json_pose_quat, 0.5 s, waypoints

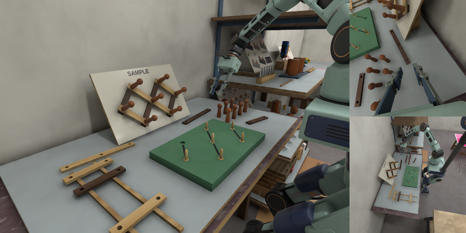R 540 -182 824, 8 54 -84, 99 -14 1, 37. Base. Camera 25 705 1073, 63 -69 -36, -74 -67 0
{"arm": {"position": [0.540, -0.182, 0.824], "rotation": [0.182, -0.724, -0.629, -0.216], "gripper": 0.037}, "base": [0.000, 0.000, 0.000]}

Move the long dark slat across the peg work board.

{"arm": {"position": [0.552, -0.160, 0.794], "rotation": [0.218, -0.643, -0.705, -0.205]}}
